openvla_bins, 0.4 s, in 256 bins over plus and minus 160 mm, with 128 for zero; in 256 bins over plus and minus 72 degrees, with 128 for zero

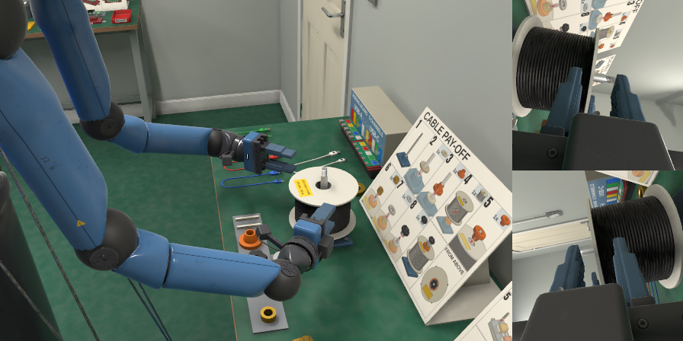R 151 99 1101, 48 -44 76, 1 87 50, 32. L 84 -23 1283, 87 24 -43, -4 -84 -54, 32. Base. Camera 1630, -4 -84 -54

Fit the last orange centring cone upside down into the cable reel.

108 131 130 112 123 135 86 111 124 130 128 134 132 195 128 128 128
